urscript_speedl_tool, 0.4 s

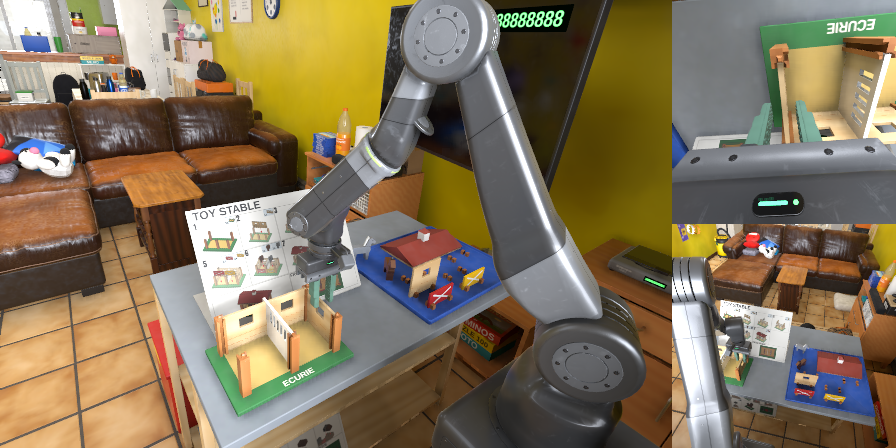R -3 509 659, 0 100 0, -81 0 -58, 28. Base. Camera 1383, 3 44 90, 100 -6 0

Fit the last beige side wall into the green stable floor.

speedl(in_tool([0.004, -0.113, -0.128, 0.00, 0.00, 0.52]), a=5)
rq_move(191)
set_base([0.000, 0.000, 0.000])
